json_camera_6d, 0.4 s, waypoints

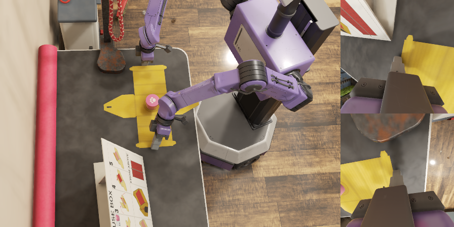R -111 -221 1893, -14 42 90, -11 -91 40, 0. L -61 129 1737, -29 80 53, -15 -58 80, 0. Base. Camera 1654, 10 -41 -91
{"right": {"position": [-0.111, -0.221, 1.893], "rotation": [-0.984, 0.048, -0.171, -0.115, -0.908, 0.402], "gripper": 0.000}, "left": {"position": [-0.061, 0.129, 1.737], "rotation": [-0.944, -0.155, -0.293, -0.153, -0.582, 0.799], "gripper": 0.000}, "base": [0.000, 0.000, 0.000]}

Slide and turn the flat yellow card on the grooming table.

{"right": {"position": [-0.108, -0.222, 1.895], "rotation": [-0.958, 0.176, -0.228, -0.254, -0.890, 0.378], "gripper": 0.001}, "left": {"position": [-0.002, 0.121, 1.749], "rotation": [-0.939, -0.013, -0.345, -0.277, -0.567, 0.776], "gripper": 0.000}, "base": [0.000, 0.000, 0.000]}
